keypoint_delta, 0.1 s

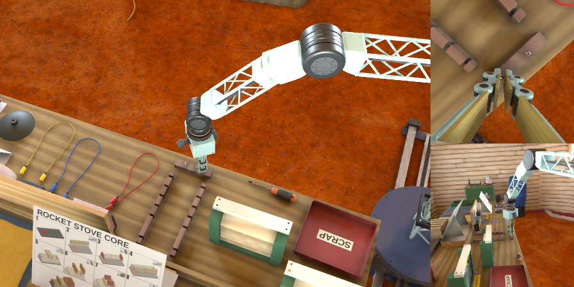R -56 1770 1058, 0 100 -1, -28 1 96, 7. Base. Camera 1822, 0 84 55, 100 0 0

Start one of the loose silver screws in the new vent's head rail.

R500489500498499506502499494 B500500500
